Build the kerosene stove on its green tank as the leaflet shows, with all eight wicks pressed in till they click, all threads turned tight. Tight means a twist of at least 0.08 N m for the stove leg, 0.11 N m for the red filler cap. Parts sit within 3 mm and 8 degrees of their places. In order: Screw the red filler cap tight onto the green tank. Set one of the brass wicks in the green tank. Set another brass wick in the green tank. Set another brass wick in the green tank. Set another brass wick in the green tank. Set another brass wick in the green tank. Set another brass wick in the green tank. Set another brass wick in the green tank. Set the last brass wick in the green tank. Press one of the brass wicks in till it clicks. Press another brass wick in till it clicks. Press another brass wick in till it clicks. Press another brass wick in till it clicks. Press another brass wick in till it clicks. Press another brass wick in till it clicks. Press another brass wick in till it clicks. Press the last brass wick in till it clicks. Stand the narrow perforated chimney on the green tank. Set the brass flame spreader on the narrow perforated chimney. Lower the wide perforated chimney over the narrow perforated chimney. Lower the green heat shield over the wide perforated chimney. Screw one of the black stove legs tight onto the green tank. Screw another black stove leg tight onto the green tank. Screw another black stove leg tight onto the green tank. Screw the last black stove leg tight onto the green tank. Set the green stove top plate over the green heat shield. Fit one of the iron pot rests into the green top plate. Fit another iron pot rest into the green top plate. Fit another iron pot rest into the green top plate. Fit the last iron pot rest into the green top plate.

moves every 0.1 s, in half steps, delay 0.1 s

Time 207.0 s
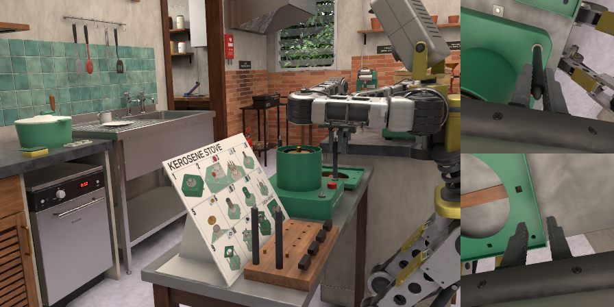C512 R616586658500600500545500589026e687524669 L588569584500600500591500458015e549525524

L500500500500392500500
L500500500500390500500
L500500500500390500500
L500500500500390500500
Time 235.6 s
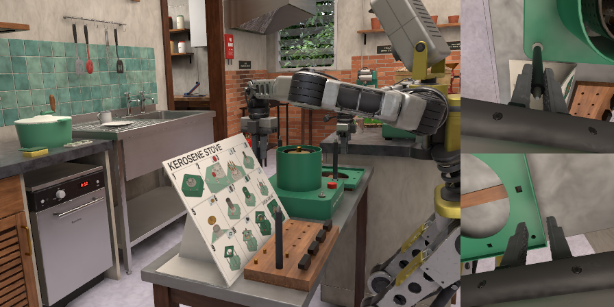C512 R616586658500600500545500589026e687524669 L521567561500600500576500435015e546511493

L502502501500606500500
L501502503500606500500
L499502502500606500500e499504504
L498502499501606498500
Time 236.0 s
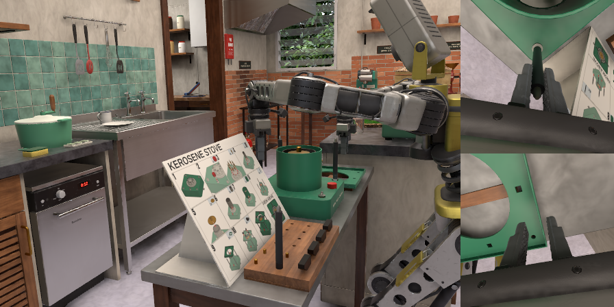C512 R616586658500600500545500589026e687524669 L521568561500600500516500401015e546514493

L499500502501608498500
L502502501500608500500
L502502501500606500500e499506496
L502502501500606500500
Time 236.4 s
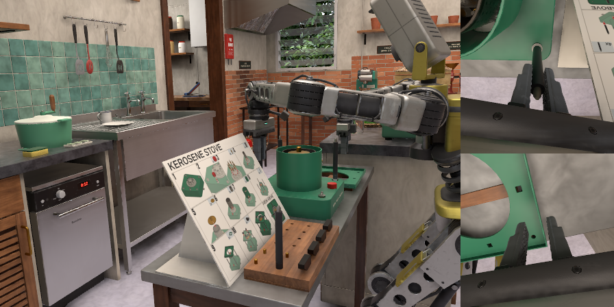C512 R616586658500600500545500589026e687525669 L521568560500600500439500421015e545516493

L502504501500606500500
L502504501500606500500e499502502
L502504501500608500500
L503504499500608500500
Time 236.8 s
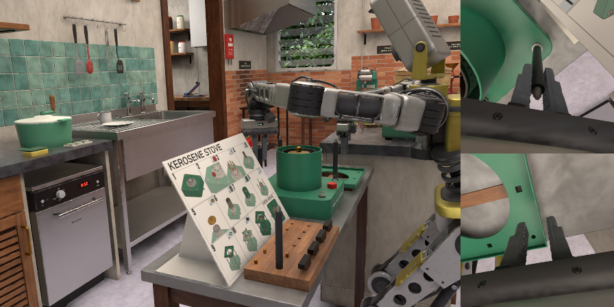C512 R616586658500600500545500589026e687525669 L521568560500600500400500500015e545516493

L503504499500606500500
L501504498500606500500e498506499
L501504498500608500500
L501504498500608500500
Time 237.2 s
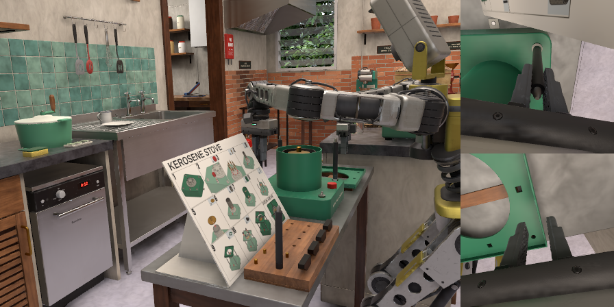C512 R616586658500600500545500589026e687524669 L521568560500600500424500565015e545518492

L501504498500606500500e500500500
L500504500500606500500
L500504500500606500500
L498504499500606500500
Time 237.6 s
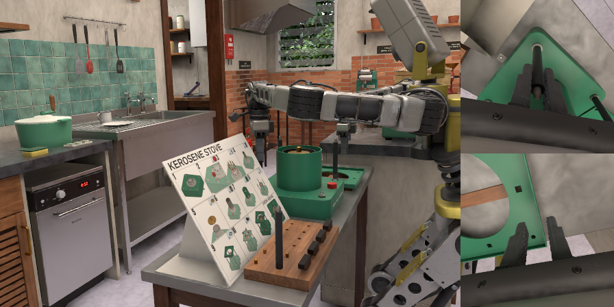C512 R616586658500600500545500589026e687525669 L521568560500600500506500600015e545518492

L498504499500608500500e499500502
L498504499500608500500
L498504499500598500500
L498504499500560500500
